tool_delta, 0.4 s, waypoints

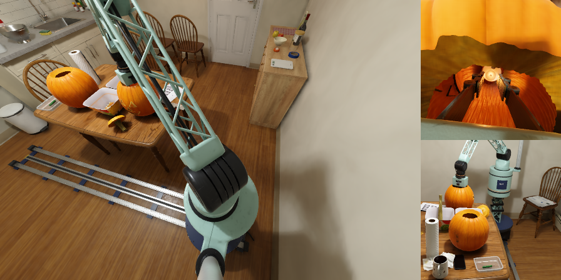R -520 699 858, 0 100 0, 66 0 75, 41. Base. Camera 808, 0 82 57, 100 0 0

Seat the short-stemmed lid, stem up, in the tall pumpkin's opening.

R501500348 B500500500
